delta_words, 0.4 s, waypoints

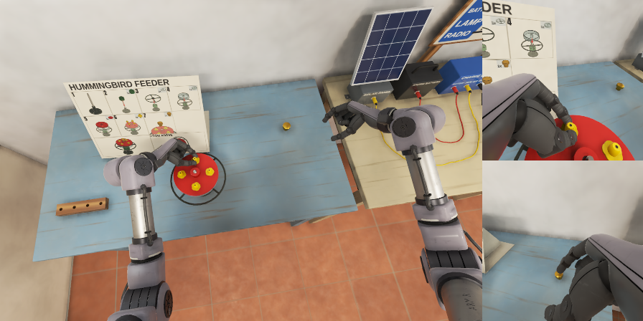R 275 627 350, -60 78 -17, -15 11 98, 32, tips 15 14 125, 23 78 126, 5 44 74, -11 40 66, -27 38 59. L -159 710 284, 67 74 -6, 0 -9 -100, 3, tips 18 -32 124, 21 -56 126, 5 -45 62, -12 -43 56, -28 -40 51. Base. Camera 855, 0 93 36, 100 0 0

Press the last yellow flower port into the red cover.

R near 1 tipaway 0 open 1t500499500i500500500m500500500r500501500l500500500 L down 4 near 3 tipnear 1 tipleft 1 close 3t499486496i499515494m500500500r500501500l500500500 B500500500
